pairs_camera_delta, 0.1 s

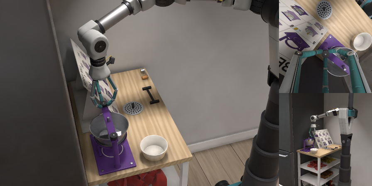R -150 44 1444, 4 79 62, 43 54 -72, 23, tips 0 -17 199, 16 9 199, -16 9 199. Base. Camera 1109, -4 -78 -62

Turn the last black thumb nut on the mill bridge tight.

position x=+1 y=+0 z=-1 rotation rx=+1.4 ry=+27.5 rz=+21.6 grip=-15 thumb thumb_x=+0 thumb_y=+14 thumb_z=-4 index index_x=-17 index_y=-8 index_z=-6 middle middle_x=+17 middle_y=-11 middle_z=-7 | base forward=+0 left=+0 turn_left=+0.0
